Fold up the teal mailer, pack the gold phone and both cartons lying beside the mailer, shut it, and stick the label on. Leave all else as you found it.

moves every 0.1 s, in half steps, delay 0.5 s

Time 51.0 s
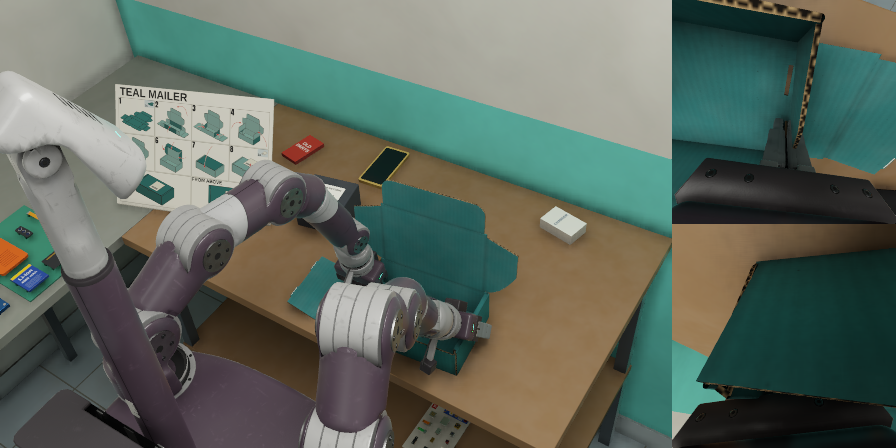C543 R534822506547576546416522549045e493726437 L482827534510598517416500554006e450714496

R504498503504500493487
R508492500
R506490501506498493494
R508492500
R509494498503500496497
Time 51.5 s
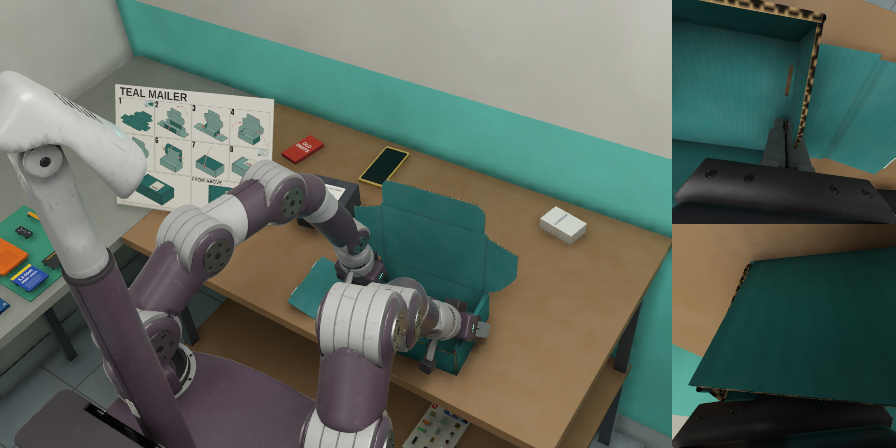C543 R534822506545576547415520549045e494726437 L482827534510598517416500554006e450714496

R507498497502500498500
R504500499
hold
hold
R504500499
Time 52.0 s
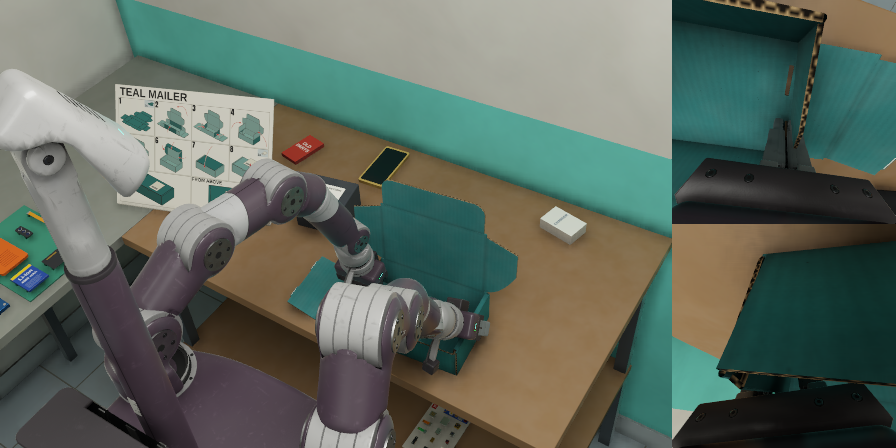C543 R535820505547574548416522549030e493725435 L482827534510598516416500554006e450713496

R509500496
hold
R507504497e505500505
R507510497e507502508
R507514497e507508508
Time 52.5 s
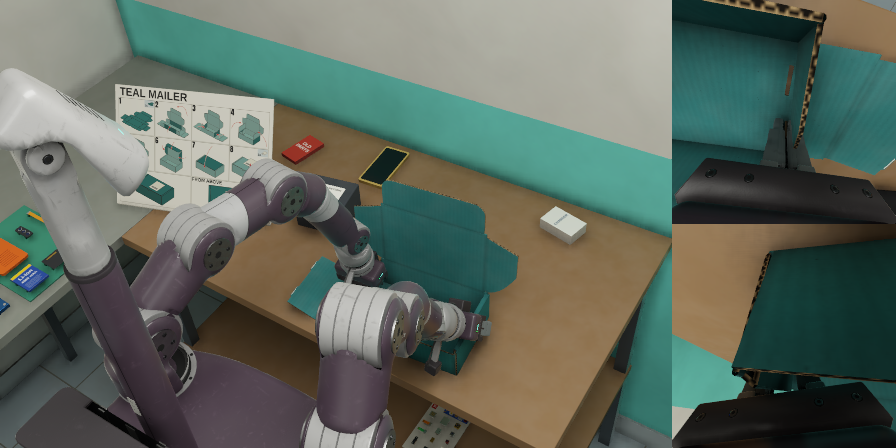C543 R536820505547573549416522549028e494726433 L482827534510598516416500554006e450713496

R507518495e505510507
R507522495e505512507
R507524495e505514507
R508524493e503516505
hold
